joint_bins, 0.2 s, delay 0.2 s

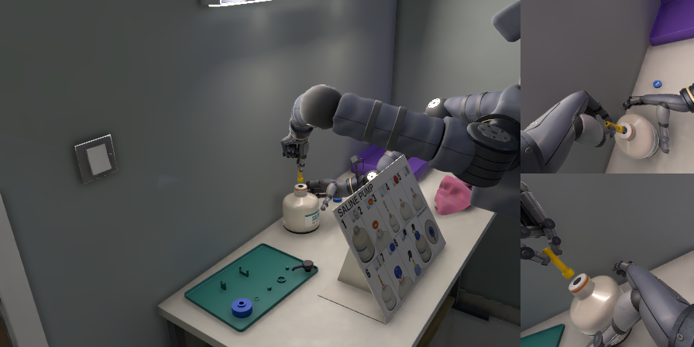R joints 76 15 -122 80 -27 -40 -157, 638 70 86, 31 87 -39, 94 -33 0, 96, tips 15 -30 113, 21 123 113, 4 123 114, -13 124 110, -29 119 91. L joints 109 29 -123 84 97 -34 21, 648 98 215, 0 0 -100, -82 57 0, 0, tips 15 -36 124, 16 -57 125, 7 -45 63, -10 -43 56, -22 -42 51. Torso joints 727. Base. Camera -217 1121 775, 66 -64 -40, -71 -70 -6

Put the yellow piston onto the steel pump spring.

127 128 128 127 127 128 128 255 128 128 128 128 128 128 128 128 128 128 128 128 128 128 128 123 130 131 129 118 130 134 0 128 128 128 128 128 128 128 128 128 128 128 128 128 128 128 129 128 128 128
